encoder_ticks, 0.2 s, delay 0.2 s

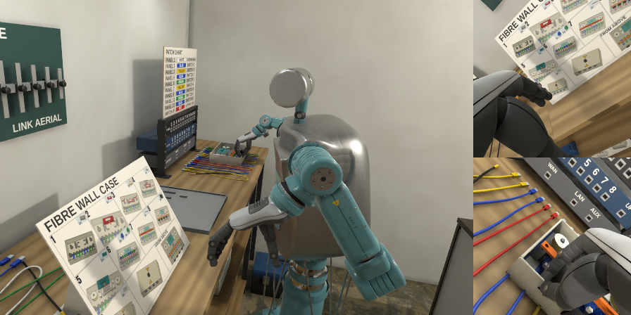R joints 116 130 -103 101 104 -55 -33, 279 -626 45, 6 4 -100, 100 -3 6, 0, tips 14 44 121, 21 54 124, 4 56 124. L joints -25 55 92 120 90 -107 -5, 272 541 199, 0 0 -100, -100 0 0, 96, tips 15 12 123, 21 -106 124, 4 -106 125. Torso joints 210. Base. Camera 305 1091 574, 0 -95 -30, -100 -3 8
3372,3532,876,3198,3227,1423,1670,0,14,44,121,21,54,124,4,56,124,1766,2677,3092,3413,3067,828,1992,96,15,12,123,21,-106,124,4,-106,125,210,0,0,2048

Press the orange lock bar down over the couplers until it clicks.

3372,3534,875,3199,3227,1422,1669,23,15,27,124,21,65,125,4,64,125,1766,2677,3091,3413,3066,828,1992,96,15,12,123,21,-106,124,4,-106,125,210,0,0,2048
